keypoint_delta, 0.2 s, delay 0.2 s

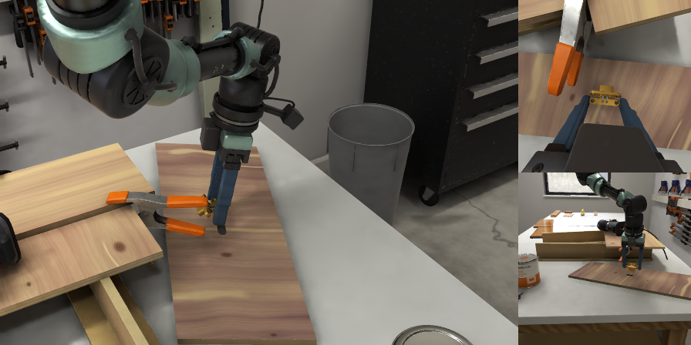R -66 562 752, -22 98 -4, -19 0 98, 50. Camera 1295, 0 56 83, 100 1 0

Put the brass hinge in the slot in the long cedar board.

R516510500477495506481495486
